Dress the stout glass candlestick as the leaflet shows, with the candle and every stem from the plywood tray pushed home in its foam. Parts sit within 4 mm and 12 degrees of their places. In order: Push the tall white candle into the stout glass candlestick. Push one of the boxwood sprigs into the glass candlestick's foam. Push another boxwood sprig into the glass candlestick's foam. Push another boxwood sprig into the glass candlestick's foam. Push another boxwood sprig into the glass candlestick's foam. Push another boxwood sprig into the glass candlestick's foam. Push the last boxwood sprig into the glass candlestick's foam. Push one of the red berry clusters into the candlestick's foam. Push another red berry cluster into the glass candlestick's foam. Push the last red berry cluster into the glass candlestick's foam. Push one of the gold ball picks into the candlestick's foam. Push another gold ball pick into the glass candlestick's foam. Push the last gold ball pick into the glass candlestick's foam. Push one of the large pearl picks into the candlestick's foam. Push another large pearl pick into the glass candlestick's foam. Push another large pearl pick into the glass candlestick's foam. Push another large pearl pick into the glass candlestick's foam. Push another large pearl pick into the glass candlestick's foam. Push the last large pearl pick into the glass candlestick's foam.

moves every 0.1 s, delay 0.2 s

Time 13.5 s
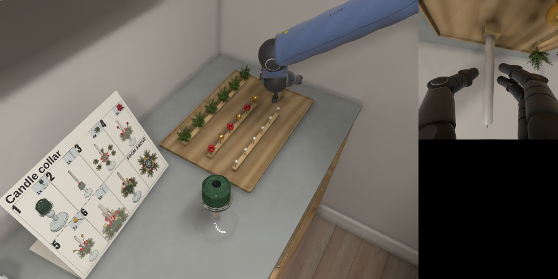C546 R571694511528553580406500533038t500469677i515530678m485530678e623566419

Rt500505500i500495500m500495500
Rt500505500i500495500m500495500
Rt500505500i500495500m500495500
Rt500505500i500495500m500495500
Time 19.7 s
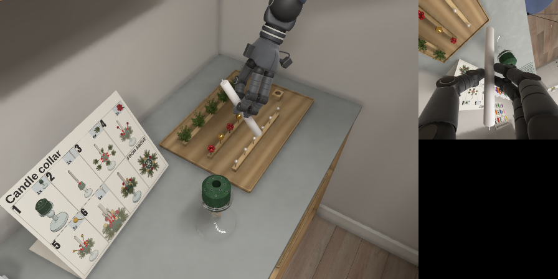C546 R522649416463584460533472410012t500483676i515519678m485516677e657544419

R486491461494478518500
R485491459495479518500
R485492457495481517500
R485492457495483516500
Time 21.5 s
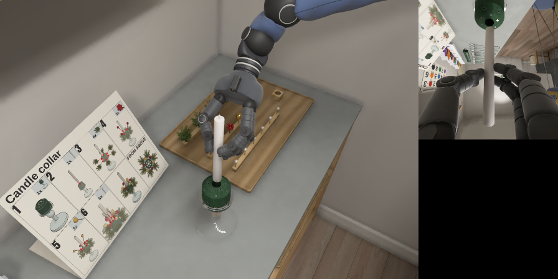C546 R507644377464556425589496454012t500483676i515519678m485516677e644550420

R500501497t500521491i500480492m500484494
R500503497501500500500t500523489i500478490m500482492e495498501
R500507497502500500500t500524489i500477490
R500509497
R500510497501500499500m500482492
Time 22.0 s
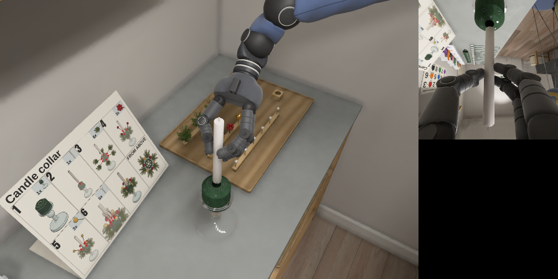C546 R507645377464556425589496454012t500483676i515519678m485515677e643550420

R500508499
R500505499
R501503499
hold
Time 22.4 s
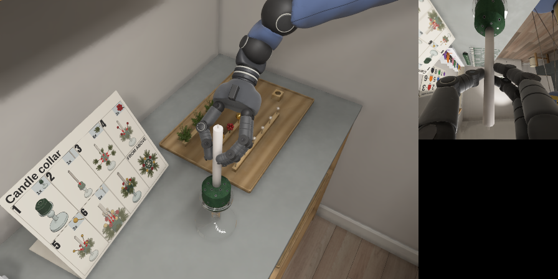C546 R506650376465557426589496454012t500483676i515519678m485515677e641551420

hold
R500498498
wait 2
R500500498
R501502498
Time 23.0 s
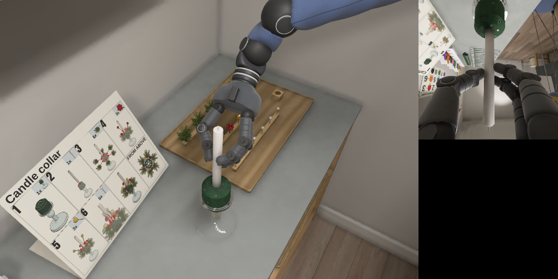C546 R506651376465557426589496454012t500483676i515519678m485515677e641551420

R501506498
R501508499
R500510498
R500509498
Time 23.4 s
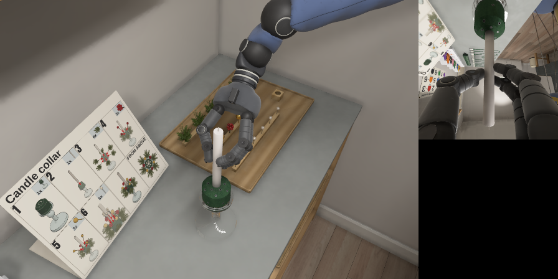C546 R507652376465557426589496454012t500483676i515519678m485515677e640552420

R501507498
R502507499
R501508499
Rt500525488i500479492
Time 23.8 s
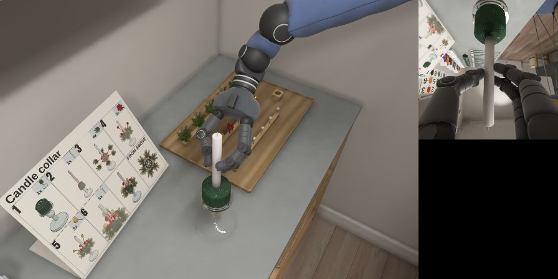C546 R506656376465557426589496455012t500483676i515519678m485515677e639553420

hold
hold
Rt500513495i500489497m500491497
Rt500499500i500499500m500499500
R502506498t500498500i500501500m500501500
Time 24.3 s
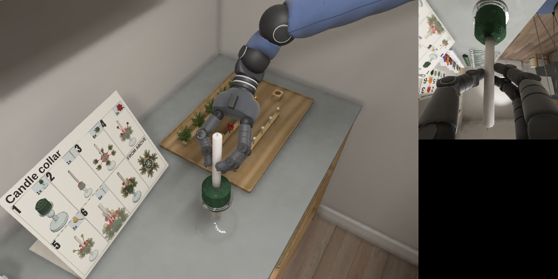C546 R506656377465557426589496455011t500484676i515519678m485515677e638553420

R503504500t500497500i500502500m500502500
R505494507t500497500i500503500m500504500
R509487514t500491500i500508500m500509500
R512485517501502500500t500481500i500516500m500519500
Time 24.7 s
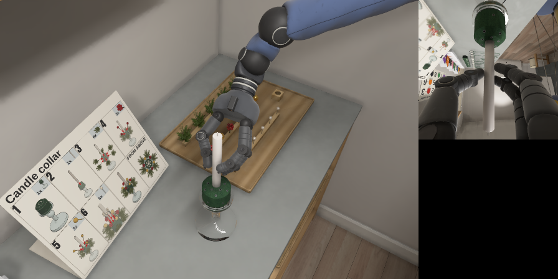C546 R507658377465557426589496455017t500480676i515522678m485518678e638554420

R513486519502504498500t500476500i500522500m500527499
R515490524503508495500t500479500i500519500m500523500
R517493530505512493500t500488500m500513500e524491499
R519496536507517491500i500505500m500503500
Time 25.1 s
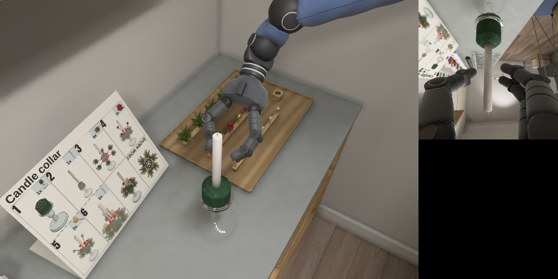C546 R512652386463559429587495450056t500460676i515539678m485539678e645551420

R517499538508521489500
R514503537508524489500
R510506535508526490500
R506510533508527491500
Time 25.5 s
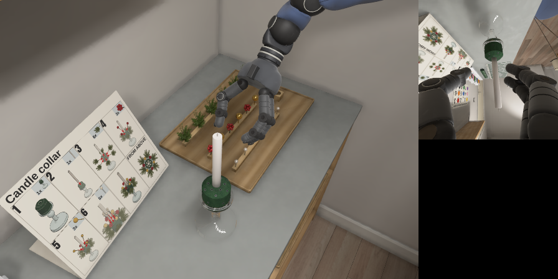C546 R519652402455571446569489428072t500452676i515546678m485547678e658548419

R502513531507528493500
R497517528507530494500e506502499
R493518526507531496500e498502501
R490519523507531497500
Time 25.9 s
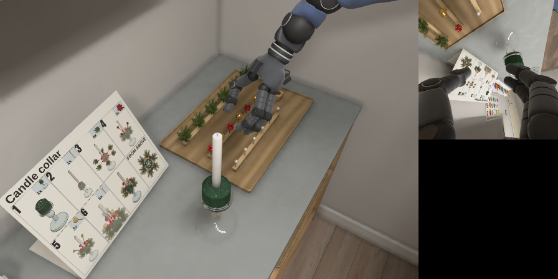C546 R521658417448581474534491406072t500452676i515546678m485547678e667549417

R488521521506531499500
R484523517506531501500
R482525515506531502500
R480526513506531504500e462512504
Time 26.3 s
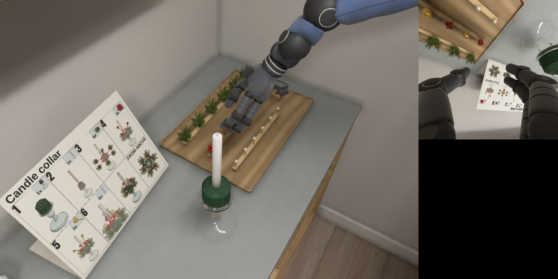C546 R517667429447584505489499401072t500452676i515546678m485547678e664550418

R478526511507531505500
R476526509507530506500
R475529508507529507500
R472531508507527509500
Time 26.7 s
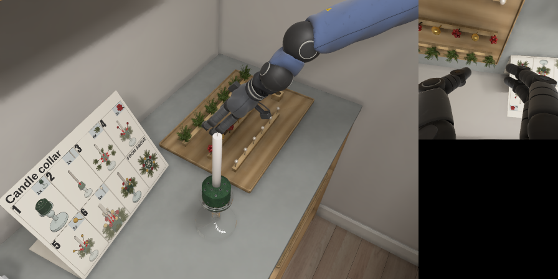C546 R508678437452580535447505416072t500452676i515546678m485547678e650555420

R470531506507525509500
R469530504506522508500e439533490
R471528502506518507500e444533487
R476522501505513506500e457529487
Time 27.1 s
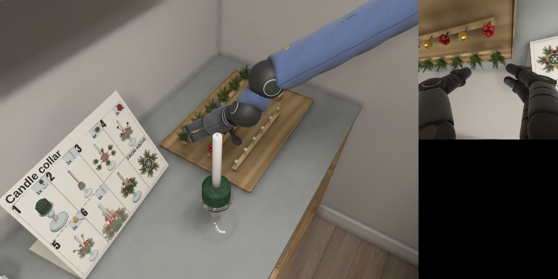C546 R497692442461571559418503442072t500452676i515546678m485547678e627567419

R484516499503508504500e471520490
R492507498
R497501497
hold
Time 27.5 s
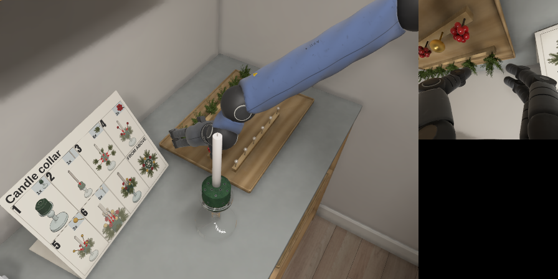C546 R488700444467565569410500457072t500452676i515546678m485547678e610577415

hold
R498502500
R496506502
R494510506
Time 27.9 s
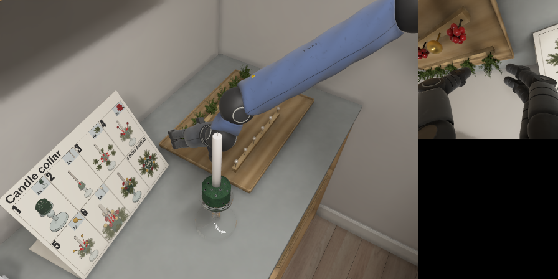C546 R487700444467564569410500457072t500452676i515546678m485547678e608578414

R494512508
R494511509
R495508508
R497504505
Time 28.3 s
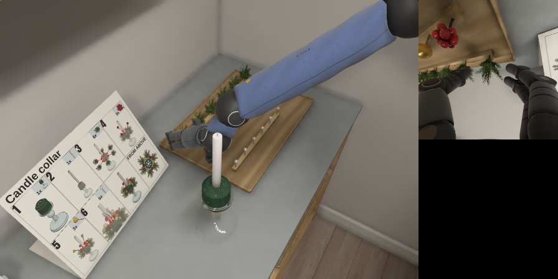C546 R485706447467564569410500457072t500452676i515546678m485547678e605580413

R499501502
R500499500
hold
hold
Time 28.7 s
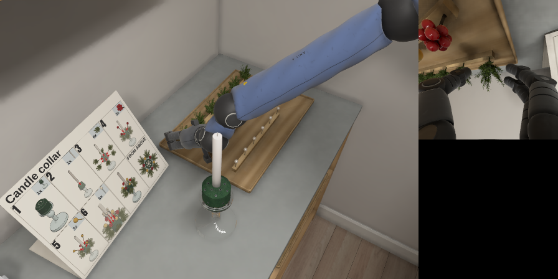C546 R483708450467564569410500457072t500452676i515546678m485547678e603582412

hold
Rt500505500i500495500m500495500
hold
Rt500505500i500495500
Rt500505500i500495500m500495500
Rt500505500i500495500m500495500
Rt500505500i500495500m500495500
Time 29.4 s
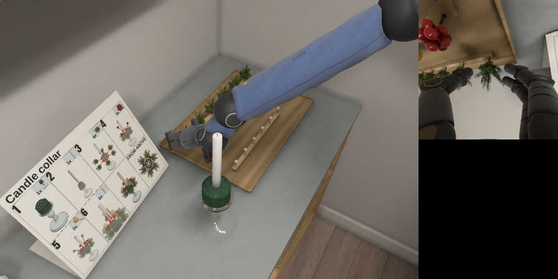C546 R483708450467564569410500457063t500456676i515542678m485542678e603582412

Rt500505500i500495500m500495500
Rt500505500i500495500m500495500
Rt500505500i500495500m500495500
Rt500505500i500499500m500495500
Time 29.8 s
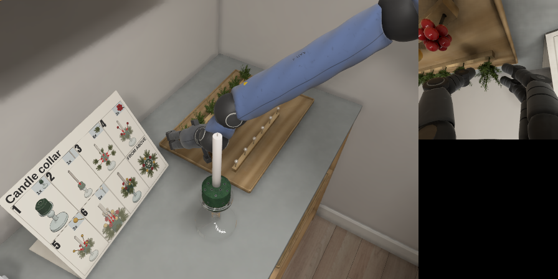C546 R483708450467564569410500457053t500462677i515537678m485537678e603582412

Rt500505500m500495500
Rt500505500m500495500
Rt500501500i500499500m500499500
Rt500503499i500496499m500497499
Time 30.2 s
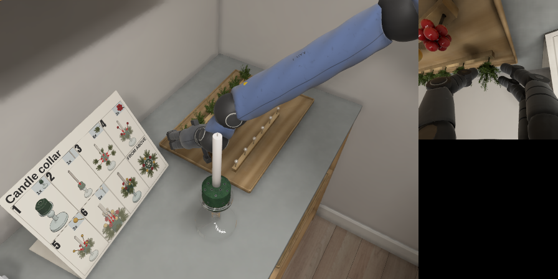C546 R483708450467564569410500457044t500467677i515535678m485533678e603582412

Rt500506498i500493498m500495498
hold
Ri500494499m500495499
hold
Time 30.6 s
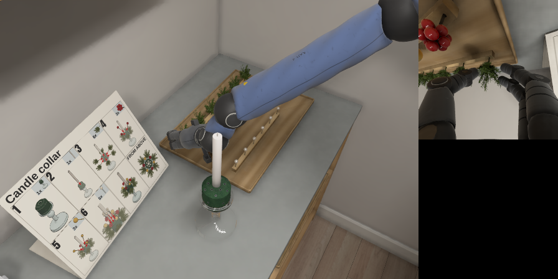C546 R483708450467564569410500457043t500468677i515534678m485532678e603582412

R501498499500501500500
Ri500495499
hold
R501497499
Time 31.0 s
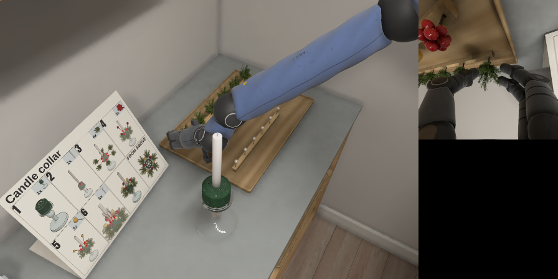C546 R483708450467564569410500457041t500469676i515534678m485532678e603582412

R501495499
R500492499
R500487499
R501483498e501493502
R501480498
